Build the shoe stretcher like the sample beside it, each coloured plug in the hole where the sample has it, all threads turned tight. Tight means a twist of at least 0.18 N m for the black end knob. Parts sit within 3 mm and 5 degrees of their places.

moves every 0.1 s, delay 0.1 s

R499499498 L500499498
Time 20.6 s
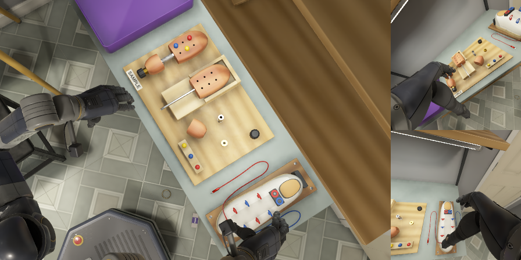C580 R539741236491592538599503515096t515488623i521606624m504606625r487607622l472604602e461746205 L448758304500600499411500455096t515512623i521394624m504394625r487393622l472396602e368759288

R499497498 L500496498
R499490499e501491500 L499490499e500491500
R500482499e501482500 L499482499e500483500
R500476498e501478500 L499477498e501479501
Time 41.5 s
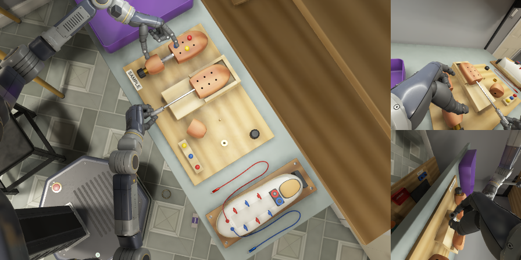C580 R470816317563568538449499586003t517534624i517559625m506545562r489543556l478542551e458800202 L478800366533557425408500460059t515503624i515403625m506456574r490460566l479461560e378778345

hold
hold
R503500501
R508499504
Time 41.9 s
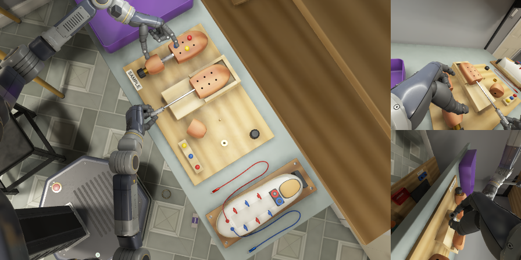C580 R470816317563568538449499586003t517534624i517559625m506545562r489543556l478542551e458800202 L478800366533557425408500460059t515503624i515403625m506456574r490460566l479461560e378778345

R514499507
R520500510
R523500512
R524499513
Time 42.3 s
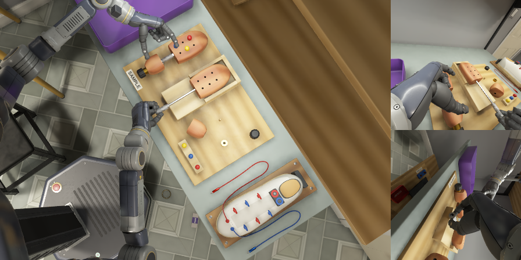C580 R476816320563568538449500586004t517534624i517559625m506545562r489543556l478542551e463798205 L477800366533557425408500460059t515503624i515403625m506456574r490460566l479461560e378778345

R523500513
R523499513
R523499513
R522499512
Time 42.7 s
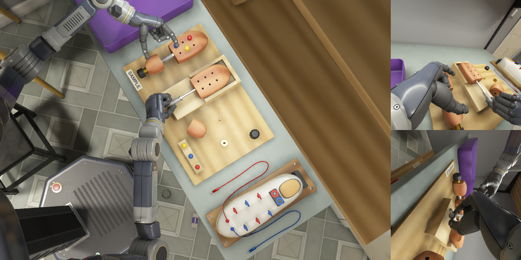C580 R487816327563568537449500586004t517534624i517559625m506545562r489543556l478542551e472793210 L478800366533557425408500460059t515503624i515403625m506456574r490460566l479461560e378778345

R518499510t500516495
R514499507
R509499504
R504499501
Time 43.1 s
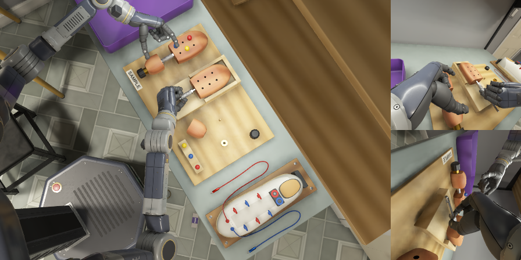C580 R495816332562568537449499586004t516534624i517559625m506545562r489543556l478542551e477788214 L478800366533557425408500460059t515503624i515403625m506456574r490460566l479461560e378778345

hold
R500499499
hold
hold
Rt501515495i501489496m500500501r500500499
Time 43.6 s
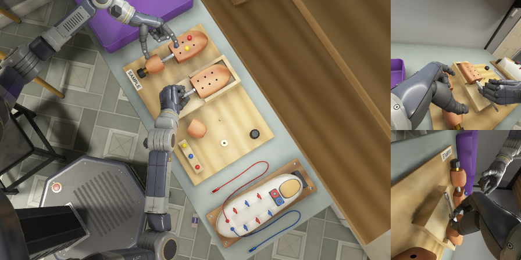C580 R496816333562568538449499586004t516534624i517559625m506545562r489543556l478542551e478788215 L478800366533557425408500460059t515503624i515403625m506456574r490460566l479461560e378779345

Rt500503500i500501501m500497512r500499500
Rt499482503i500522503m499503537r500498502l500500501
Rt499465502i505534502m498537558r500499504l500500503
Rt499458498i505534499m498560548r500500506l501498506
